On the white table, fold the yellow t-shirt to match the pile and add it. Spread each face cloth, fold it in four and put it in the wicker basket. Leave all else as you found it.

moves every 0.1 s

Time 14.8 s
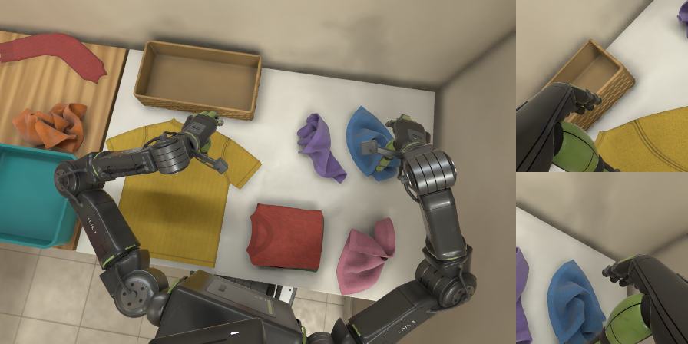C580 R573669300500600500533500594096t515488623i521606624m504606625r487607622l472604602e598664222 L463691311500600500466500406096t515512623i521394624m504394625r487393622l472396602e386675281

R500499499 L500499499
B498502501
B492509504
B483518509
B475527513
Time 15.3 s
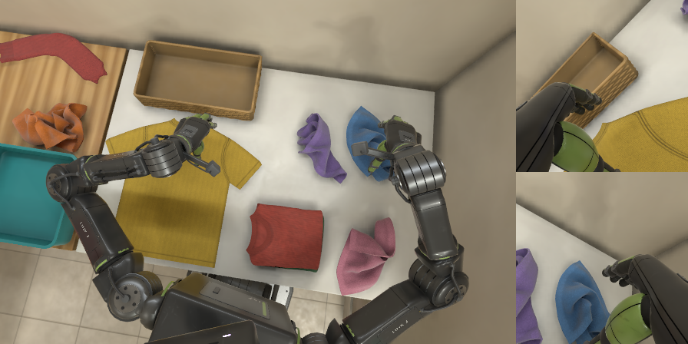C580 R569669300499600499532501595096t515488623i521606624m504606625r487607622l472604602e593664222 L459691309499600500467500406096t515512623i521394624m504394625r487393622l472396602e380674278

B468534517
B463540520
B459544522
B456547523
B455548523
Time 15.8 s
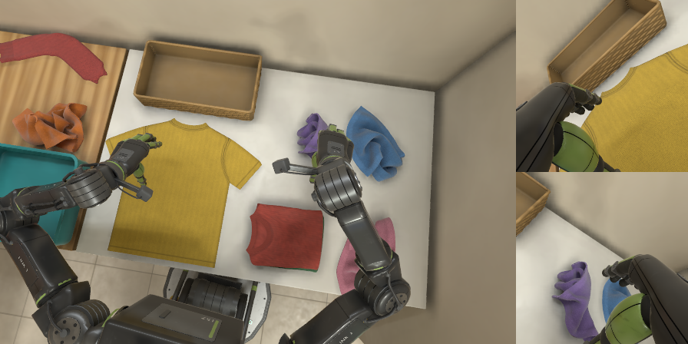C580 R532669293500600500525500597096t515488623i521606624m504606625r487607622l472604602e563663218 L421691295500600500474500403096t515512623i521394624m504394625r487393622l472396602e346674258

B456547523
B459544522
B462540520
B468535517
B475528513
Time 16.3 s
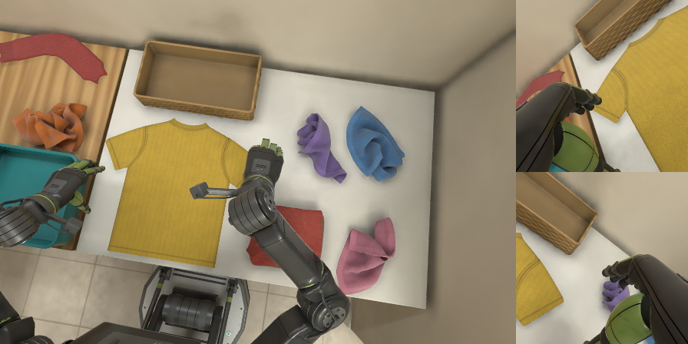C580 R492668283500600500517500599096t515488623i521606624m504606625r487607622l472604602e531664212 L382691275500600500483500402096t515512623i521394624m504394625r487393622l472396602e313675235

B483519509
B490510505
hold
hold
hold
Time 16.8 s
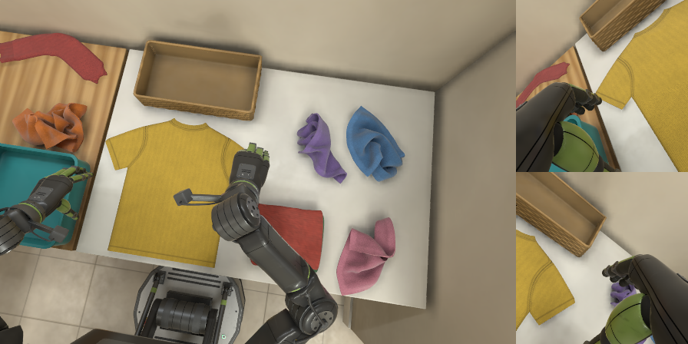C580 R487669282500600500516500599096t515488623i521606624m504606625r487607622l472604602e525664210 L377691272500600500484500401096t515512623i521394624m504394625r487393622l472396602e306675229

hold
hold
hold
hold
hold
hold
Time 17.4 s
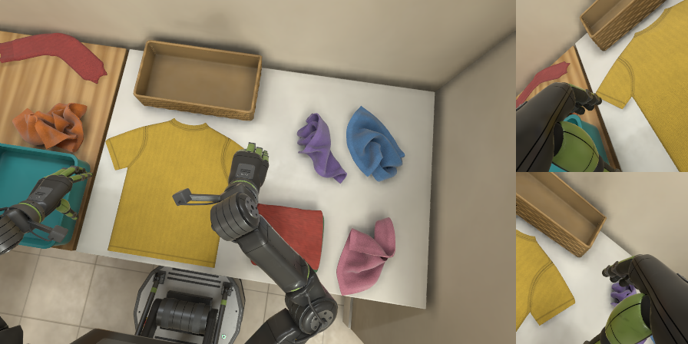C580 R486669282500600500516500599096t515488623i521606624m504606625r487607622l472604602e524664210 L376691272500600500484500401096t515512623i521394624m504394625r487393622l472396602e305675229

R499499499500500501500
R497500499500500502500
R493501501501500505500
R489502502501500508500
R486503502500500511500e501502499
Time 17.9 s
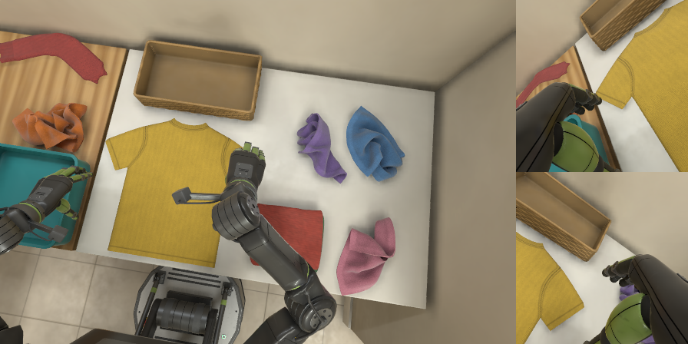C580 R482670283491600500515501599096t515488623i521606624m504606625r487607622l472604602e524665210 L376691272500600500484500401096t515512623i521394624m504394625r487393622l472396602e305675229

R483503502500501514500e503503497
R480502502500502517500e501506500
R477502502500502521500e501509501
R474500502499502524500e503509498
R472498502497503527500e503510497
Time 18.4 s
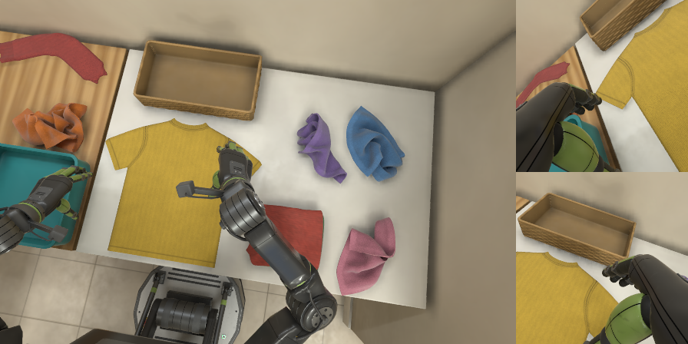C580 R469670284456590499517509598096t515488623i521606624m504606625r487607622l472604602e525668210 L376691272500600500484500401096t515512623i521394624m504394625r487393622l472396602e305674229

R471495501495504530500e501510500
R470490500494505533500e501513500
R471484500492506536500e503513498
R474482500489507539500e503514497
R478475500486507542500e502514498
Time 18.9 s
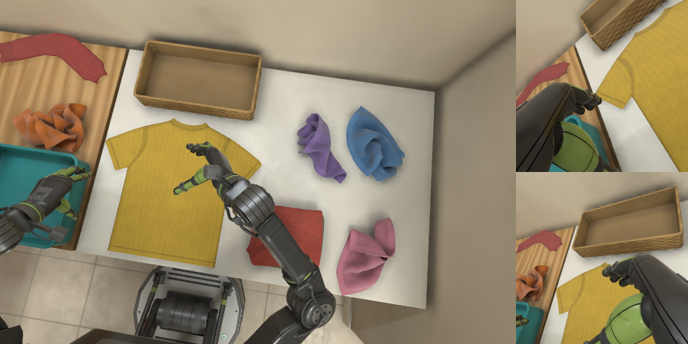C580 R451661284410543496513536592096t515488623i521606624m504606625r487607622l472604602e526674209 L376691272500600500484500401096t515512623i521394624m504394625r487393622l472396602e305674229

R483472501482507545500e503515496
R491468504479508548500e502516497
R501465507476509550500e503516495
R511467511472508552500e503518494
R517471515471506551500e501516496
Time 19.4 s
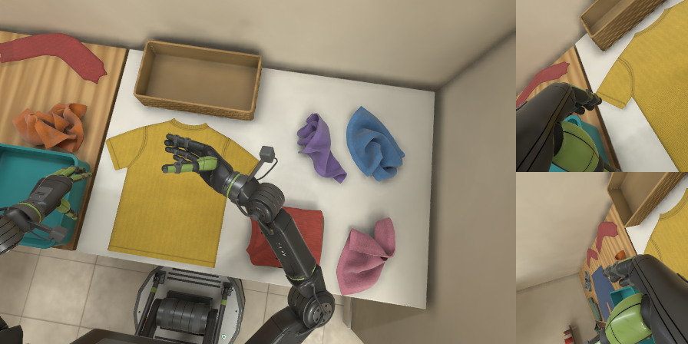C580 R451641289411456511474569567096t515488623i521606624m504606625r487607622l472604602e528683206 L376691272500600500484500401096t515512623i521394624m504394625r487393622l472396602e305674229

R515481518473506546500e499515498
R505494519477506538500e498512499
R495506517481506531500e497509501
R491513515483506528500e497506502
R492518514482506528500
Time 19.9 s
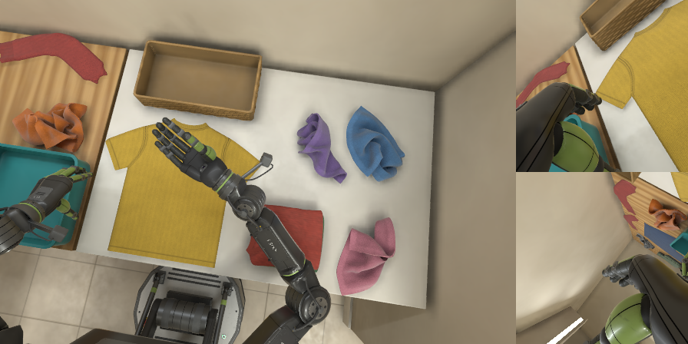C580 R453641300456422545435562544096t515488623i521606624m504606625r487607622l472604602e527688206 L376691272500600500484500401096t515512623i521394624m504394625r487393622l472396602e305675229

R495523513482506528500
R498527511482507529500
R500533509481508529500e495507503
R501537506481508529500e496506502
R504541502482509529500e496506502
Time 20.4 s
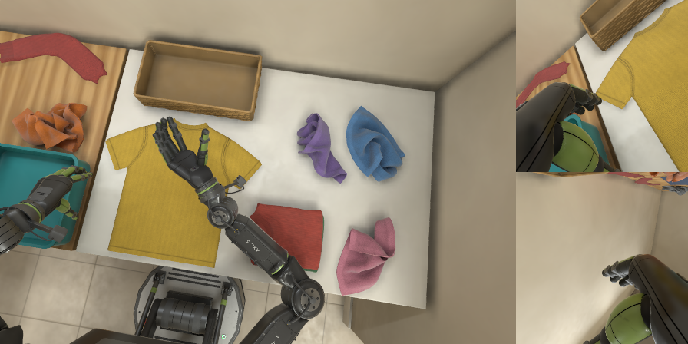C580 R454659307504433574414535537096t515488623i521606624m504606625r487607622l472604602e524692208 L376691272500600500484500401096t515512623i521394624m504394625r487393622l472396602e305675229

R506545499482510529500e496506502
R511545497483512529500e495506503
R523535500485516530500e495501505
R545509509489522533500e495490508
R567479516495529536500e495477512
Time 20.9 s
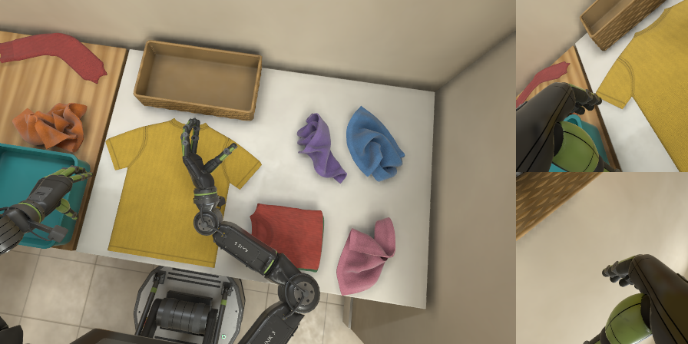C580 R470675310557472578419496558096t515488623i521606624m504606625r487607622l472604602e522693210 L376690272500600500484500401096t515512623i521394624m504394625r487393622l472396602e305675229

R579463513498533538500e495469513
R577461502500534538500e495465512
R571463491502534538500e493466511
R560468481502533538500e493465509
R550474473501532537500e492465507
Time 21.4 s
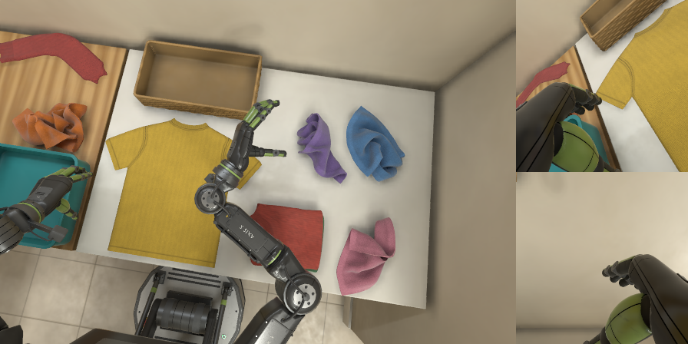C580 R506661308591523534476461589096t515488623i521606624m504606625r487607622l472604602e519675215 L376690272500600500484500401096t515512623i521394624m504394625r487393622l472396602e305674229

R538486469495529535500e492469506
R525500473487521532500e492476505
R512512480481510527500e495484502
R503522487476499523500e497493501
R496526494475490520500e497499502
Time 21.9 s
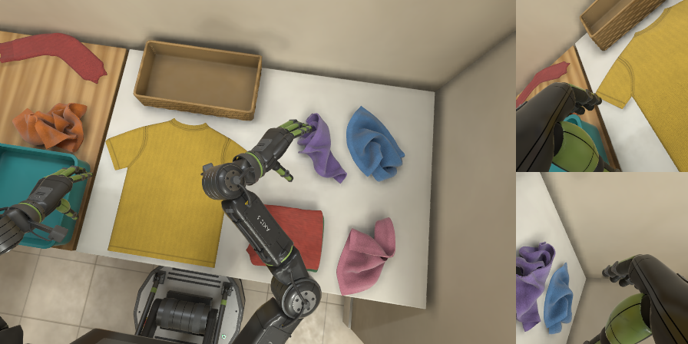C580 R516666295571571493520489597096t515488623i521606624m504606625r487607622l472604602e517665217 L376691272500600500484500401096t515512623i521394624m504394625r487393622l472396602e305675229

R491530499477482519500e499503502
R487530501480478519500
R485526501484477518500
R483523501487477518500
R483518500490479518500
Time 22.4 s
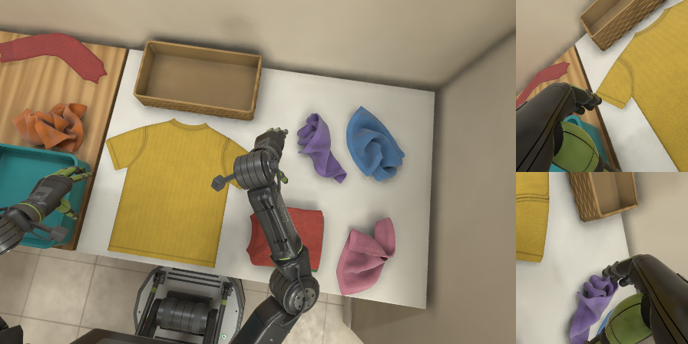C580 R507683295546588488475526593096t515488623i521606624m504606625r487607622l472604602e516668218 L376691272500600500484500401096t515512623i521394624m504394625r487393622l472396602e305675229

R484514500493480517500e501505499
R484510500496481516500
R485506499498483516500
R486504499499484515500
R488503500500486514500e500505499
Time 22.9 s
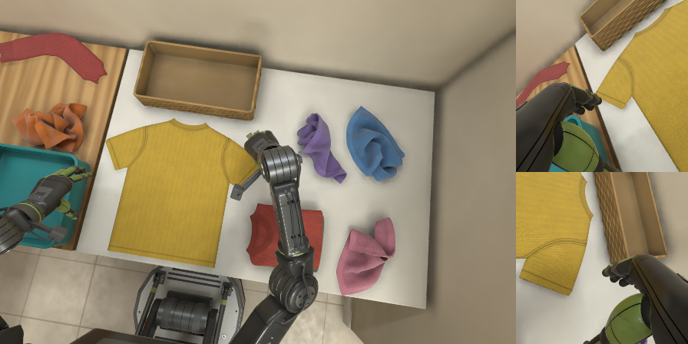C580 R498688295522597493439519577096t515488623i521606624m504606625r487607622l472604602e516672218 L376691272500600500484500401096t515512623i521394624m504394625r487393622l472396602e305675229

R489501500501488513500e501502499
R490499499502490511500
R491499499502491509500
R493499500502493508500
R495498500502494507500
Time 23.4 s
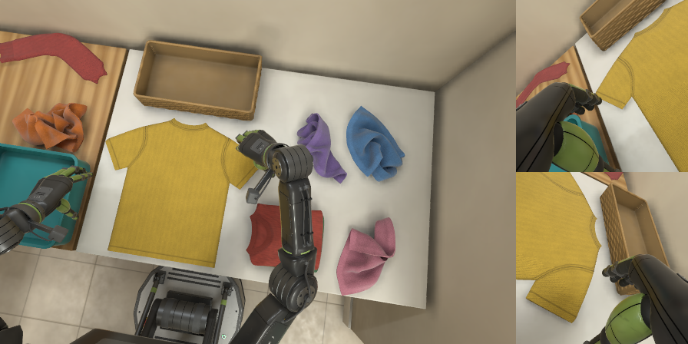C580 R493688296505600498425505566096t515488623i521606624m504606625r487607622l472604602e516674218 L376691272500600500484500401096t515512623i521394624m504394625r487393622l472396602e305674229

R496498499502496505500
R498498499501497504500
R499498499
hold
hold
hold
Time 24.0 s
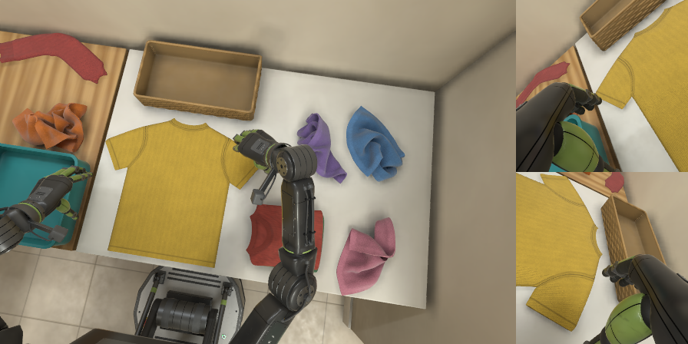C580 R492688296500600500422500563096t515488623i521606624m504606625r487607622l472604602e516674218 L376691272500600500484500401096t515512623i521394624m504394625r487393622l472396602e305674229

hold
hold
R500498498
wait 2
Rt500501500i500499500m500499500r500499500l500499500 Lt500499500i500501500m500501500r500501500l500501500
R500500499t500512501i500488501m500488500r500488500l500491505 L504499497500501500500t500489501i500512501m500512500r500512500l500509505
R500501499t500512501i500486501l500492504 L508499495500503500500t500488501i500514501r500512500l500508504
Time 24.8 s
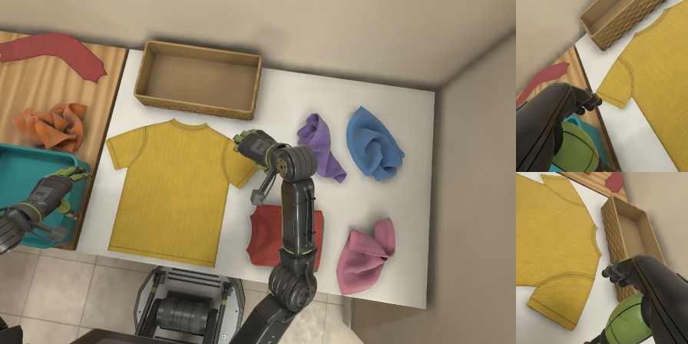C580 R492687296500600500422500563096t515492624i521601625m504603625r488603622l472602604e516674218 L377691272500600500483500401096t515509624i521399625m504397625r488397622l472398604e305674229

R500503499500499500500t500514501i500487500m500488500r500489500 L513499493500505500500t500486501i500513500m500512500r500512500
R500504499t500513500i500488500m500488500r500488500l501489503 L517499491500507500500t500487500i500512500m500512500r500512500l501511503
R500505499t500512500i500488500m500488500r500488500l500487502 L522500489500508500500t500488500i500512500m500512500r500512500l500513502
R500506499501499500500t500512500i500488500m500488500r500488500l500488501e504502497 L525501487500510500500t500488500i500512500m500512500r500512500l500512501
R499508499t500511500i500488500m500488500r500488500l500492499 L529501485500512500500t500489500i500512500m500512500r500512500l499508499
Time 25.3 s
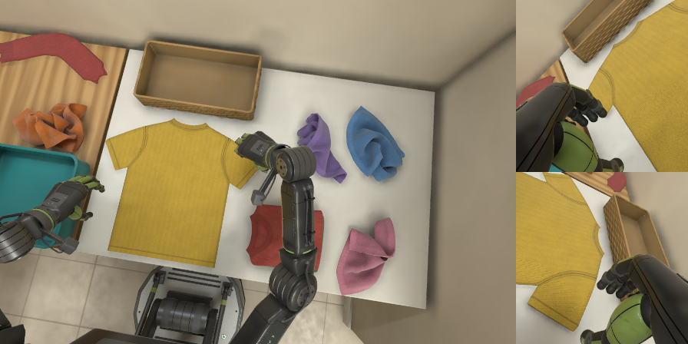C580 R492690296500600500421500562054t515512624i521580625m504582625r488583622l473581610e517676217 L387691267500600500470500404054t515488624i521420625m504418625r488418622l473419610e310675233

R499509499500498500500t500510500i500495500m500488500r500488500l500492499 L532502484500513500500t500490500i500505500m500512500r500512500l499508499
R499509500t500507500i500495500m500495500r500495500l500497500 L532503483500514499500t500492500i500505500m500505500r500505500l500503500
R499509500500498500500t500502500i500497500m500496500r500496500l500496500 L531504483500514499500t500498500i500503500m500504500r500504500l500504500
R498509499t500502500 L531504483500514500500i500501500m500501500
R498509499500499500500t501515496i500492498m500494498 L531505483500515500500t500492498i500505499m500504499
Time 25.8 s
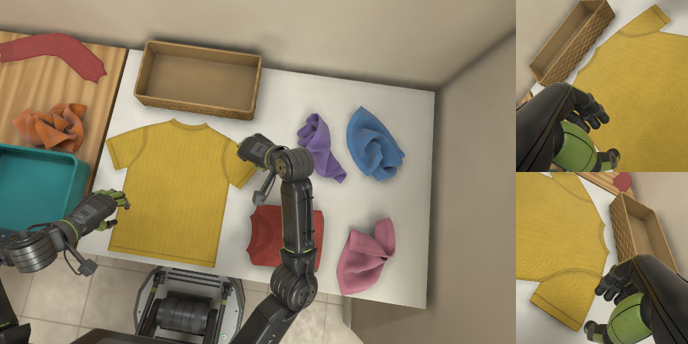C580 R491696296500600500420500559034t515522625i521571625m504571625r488572622l473573609e517679217 L404693259500600500447500415035t515479625i521429625m504429625r488429622l472427609e321676240

R499509499500499500500t500507498i500496499m500498499 L531506482500515500500t500499500i500501500m500501500
R499509499500498500500t500498500i500501500m500501500 L530506482500515499500t500492498i500505499m500503499e519502509
R499508499t499492502 L529506483500515499500t500503501i500498501m500499501
R499509499500499500500i500503501 L528506483500516500500m500499500
R499509499500499500500 L529507482500516500500t500504501
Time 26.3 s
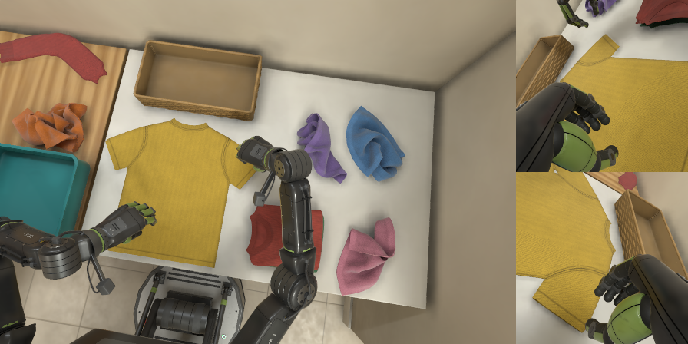C580 R491701296500600500418500557031t515524624i521570625m504570625r488571622l473573609e517682216 L420697250499600500425500434030t515475624i521430626m504430625r488429622l472427609e332678246

R499509500500498500500 L529507482500516499500
R499508500 L528507482500516499500
R498509499500499500500 L526508483500516500500
R498509499500498500500 L526509482500516500500
R498509499 L526510482500517499500
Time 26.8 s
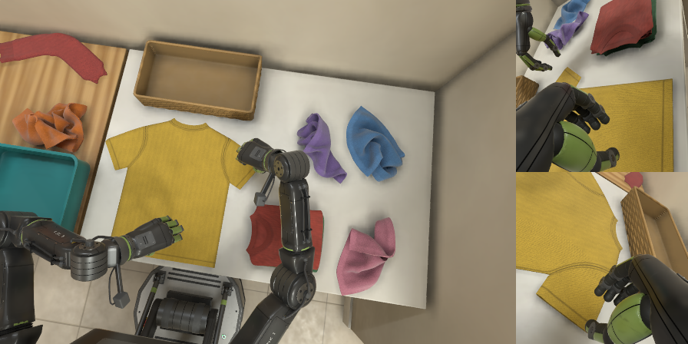C580 R490707296500600500416500555032t515524624i521570625m504570625r488571622l473573609e517684216 L435702241499600500409499459032t515477624i521429626m504430625r488429622l472427609e344682249

R498508499501499500500 L526511482500517499500
R498509499501499500500 L525513481500517499500
R499509500500498500500 L525514481500518499500
R499508500 L524515482500518500500
R498508499500499500500 L521513483500516500500
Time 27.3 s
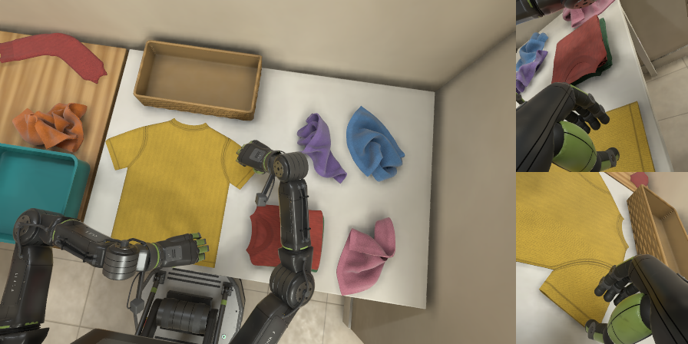C580 R490712297500600500415500553032t515524624i521570625m504570625r488571622l473573609e517687216 L450710232500600500400500491032t515477624i521429626m504430625r488429622l472427609e357687250

R498507499500499500500 L518512485500514499500
R498505499500499500500 L515510487500513499500
R498504500 L512509489500511500500
R498503500 L509507492500508500500
R499501499500499500500 L506504494500505499500
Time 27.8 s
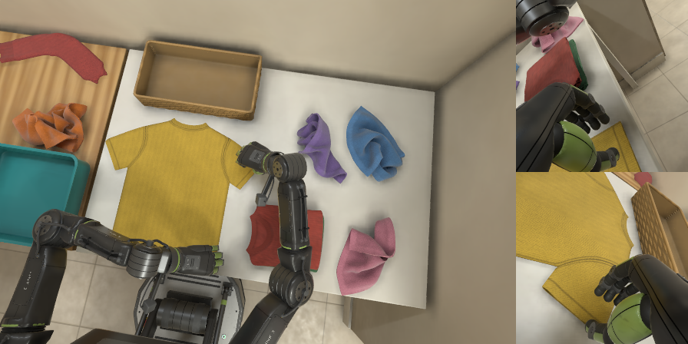C580 R490716297500600500414500552032t515524624i521570625m504570625r488571622l473573609e517689216 L458715226499600500401499513032t515477624i521429626m504430625r488429622l472427609e365691249

R499500499 L503501496500503499500
L500500498
hold
hold
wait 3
R498498499 L498498499
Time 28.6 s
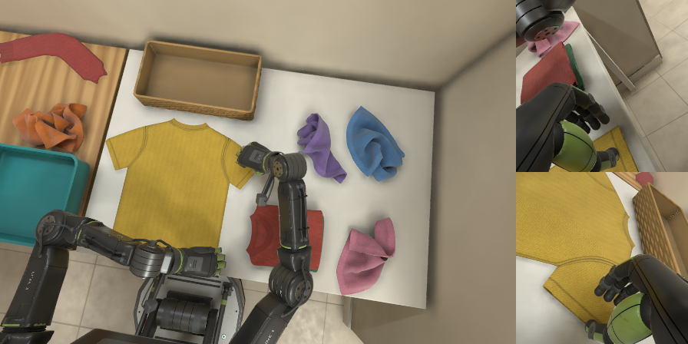C580 R490716297500600500414500551032t515524624i521570625m504570625r488571622l473573609e516689216 L459716225500600500401500516032t515477624i521429626m504430625r488429622l472427609e366692249

hold
hold
hold
R499501500 L499501501
R498505500 L498504503
R497507499 L497507504
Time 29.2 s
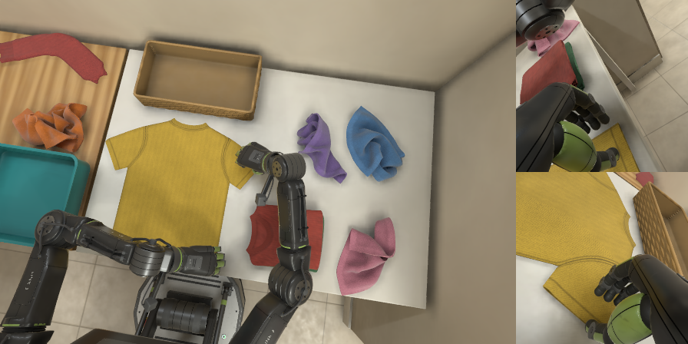C580 R489717297500600500414500551032t515524624i521570625m504570625r488571622l473573609e516689216 L458717226500600500401500516032t515477624i521429626m504430625r488429622l472427609e365692249

R496508499 L498508504
R497507499 L498507503
R498504499 L498505501
R499502499 L499503500
R499502500 L499502499
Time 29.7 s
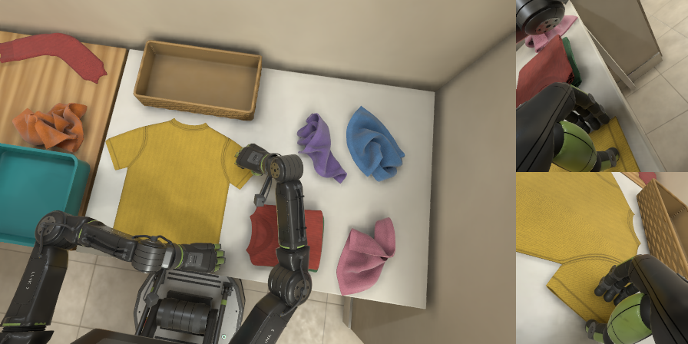C580 R488721297500600500414500551032t515524624i521570625m504570625r488571622l473573609e516691215 L458721227500600500401500516032t515477624i521429626m504430625r488429622l472427609e364694248

R499502500 L499502499
R499502499 L499502499
R500502499 L499503499
R500503499
Rm500500501
Ri500501500
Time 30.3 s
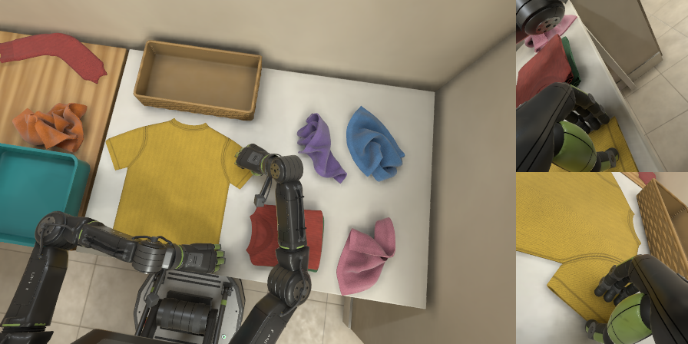C580 R488722297499600501414499551032t515524624i521570625m504570625r488571622l473573609e516692215 L458721227500600500401500516032t514477624i521429626m504430625r488429622l472427609e364695248

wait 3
R499503499t500505500i500496500m500495500r500495500l500496500 Lt501495500i500507499m500504500r500505500l500505500
R499503500 L498502500
R498503500t500505500m500495500r500494500l500495500 L497502500i500506500m500504500r500505500l500505500
R499503500t500504500i500496500m500496500r500494500l500495500 L497502500t500495500i500504500m500504500r500505500l500505500
R499503500t500504500m500496500r500494500l500495500 L497502500t500495500i500505500m500504500r500505500l500505500
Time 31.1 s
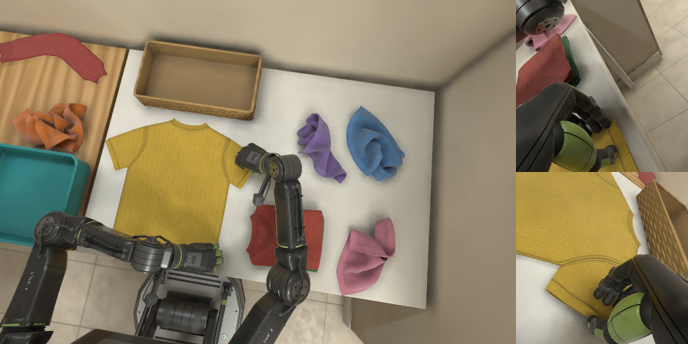C580 R487722297499600501414499551020t515530624i521565625m504564625r488563622l473566609e515692216 L457721227500600500401500516021t515473624i521438625m504435625r488437622l472434609e363695248

R499503500t500504500i500497500m500496500r500494500l500495500 L497502500i500505500m500504500r500505500l500506500
R498503500t500504500i500496500m500496500r500494500l500495500 L497502500t500495500i500505500m500505500r500505500l500506500
Rt500504500m500496500r500494500l500495500 L497503500t500495500i500505500m500505500r500505500l500506500
R498504500t500504500i500497500m500496500r500494500l500495500 L497502500t500495500i500506500m500505500r500506500l500506500
Rt500504500i500496500m500496500r500494500l500495500 L497502500t500494500i500506500m500505500r500506500l501506500
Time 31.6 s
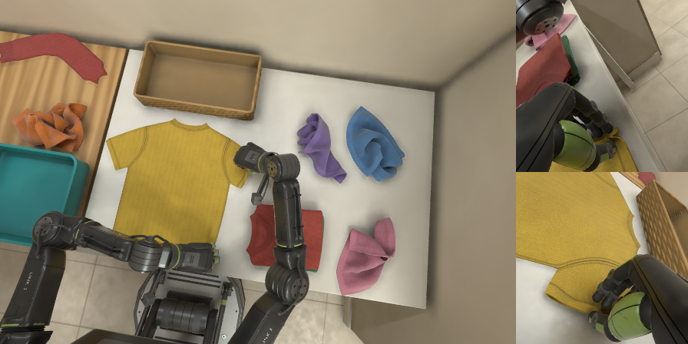C580 R486722298499600501414499551009t515535624i521559625m504558625r488553622l472558609e515692216 L456721227500600500401500516009t515467625i521445626m504443625r488445622l472444609e362695248

R498503500t500505500m500496501r500494500l500495500 L497503500t500494500i500506500m500505500r500506500l501506500
R498503500t500505500i500497501m500496501r500494499l500494500 L497502500t500494500i500506499m500505500r500506500l500506500
Rt500506499i500496500m500495500l500494500 Lt500493499i500506498m500505500r500505500
Rt499506500i500496500m500495500l500495500 Lt500499499m500505500
Rt499507500i500495500m500495500 Lm500505500
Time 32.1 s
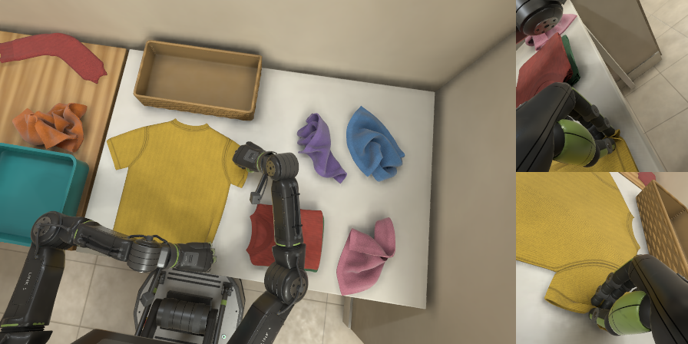C580 R485721298499600501414499551000t516539625i521555625m504552625r487547621l472550610e514692217 L455721228500600500401500516000t515464625i521450625m504449626r487452622l472451609e361695248

Ri500495500m500497500 Lt501487496i499505498m500502498
Rt499502498i500494499m500500499 Lt504468487i498515494m500506496
Rt499504498i500493498m500498499 Lt507454473i497524487m501510493
Rt502527491i499488495m500493497 L499502499t508452469i497528484m501512493
Rt505546479i498480490m501488495
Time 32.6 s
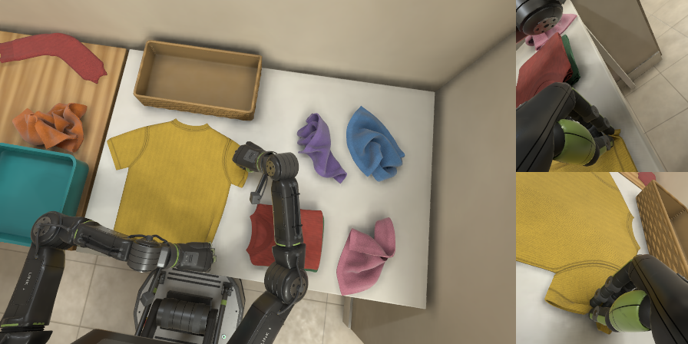C580 R486721298499600501414499551000t516541626i521553626m504550625r487547621l472549609e514692217 L455721228500600500401500515000t515460624i521448626m505450625r487453622l472451609e361695248

Rt508557464i497472484m502485491
R499504499
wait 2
Rm503487492
R499504499500500499500
hold
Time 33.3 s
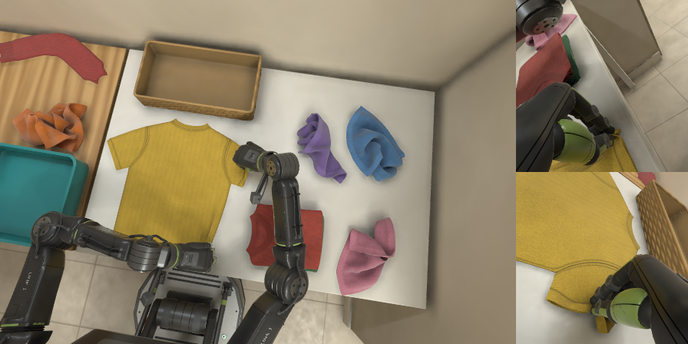C580 R486721298499600501414499551000t516545625i522555627m503550625r487547621l472549609e514691217 L455721228500600500401500515000t515459624i522448626m506450625r487453622l472451609e361695248

Lt508454469i496531483m499514492
hold
L498503499
Li496531483
R499505499e500500499 Lm501515492e499500499
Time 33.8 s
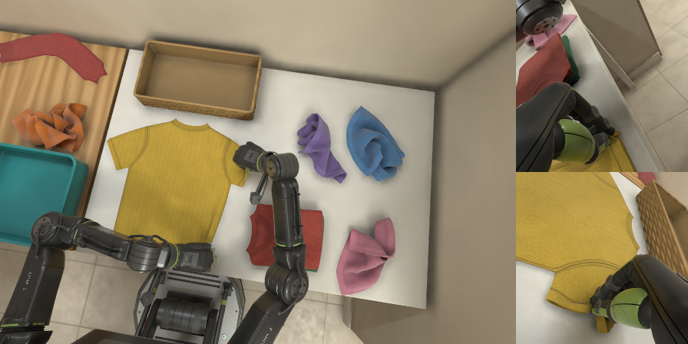C580 R486721298500600501414499551000t516545625i522555627m503550625r487547621l472549609e514692217 L455721227501600500401501516000t513456623i522449626m504449625r487452622l472451609e361695248

Re499498499 Le499498498
Re499496498 Le498496497
Re499495498 Le498495497
Re499494498 Le497495497
Re499493497 Le497494496
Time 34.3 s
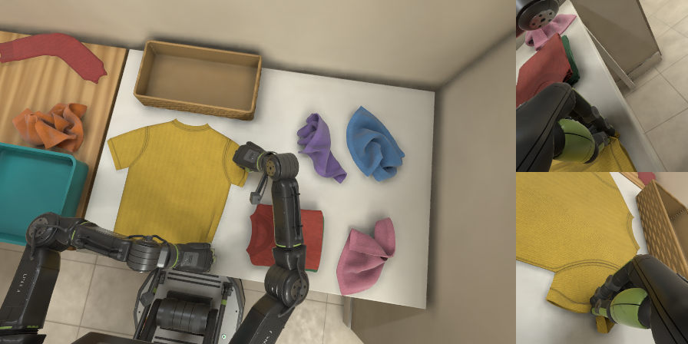C580 R486721298500600501414499551000t516545625i522555627m503550625r487547621l472549609e514688216 L455721227500600500401500516000t513455623i522450626m504449625r487452622l472451609e360692247

Re498491497 Le497493495
Re497490497 Le497492495
Re497490498 L499504499e497492495
Re497490498 Le497492495
Re497490498 L499503499e497492495
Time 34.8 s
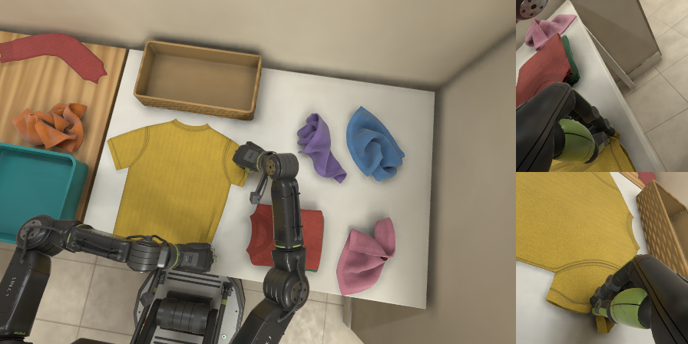C580 R486721298499600501414499551000t516545625i522555627m503550625r487547621l472549609e513682215 L455721228500600500401500516000t513455623i522450626m504449625r487452622l472451609e358687245

Re496490498 Le497492494
Re496489499 Le497492494
Re496490499 Le498493495
R500504498e496493499 Le498494496
Re496495500 L499502499e499495497
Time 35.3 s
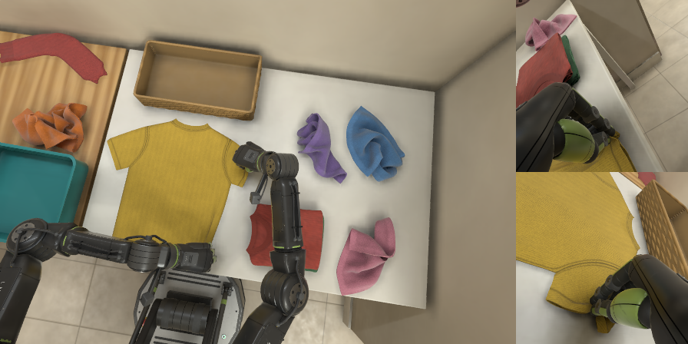C580 R486721298499600501414499551000t516546625i522555627m503550625r487547621l472549609e511676214 L455721228500600500401500516000t513455623i522450626m504449625r487452622l472451609e357682243

Rt508550466 Le499497497
hold
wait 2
R500504499
hold
hold
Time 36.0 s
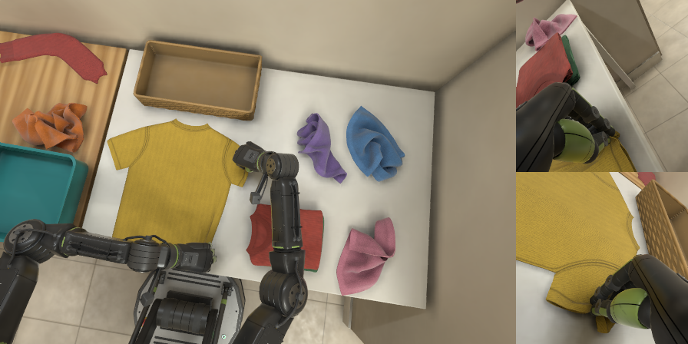C580 R486721299499600501414499551000t516546625i522555627m503550625r487547621l472549609e511675214 L455721228500600500401500515000t513455623i522450626m504449625r487452622l472451609e357681242

R499501499 L499501499
R498498499 L498500499
R496494499500499499500 L498498499
R494489499500498499500 L497496499
R492484500500498499500 L496494499500500499500t510458471
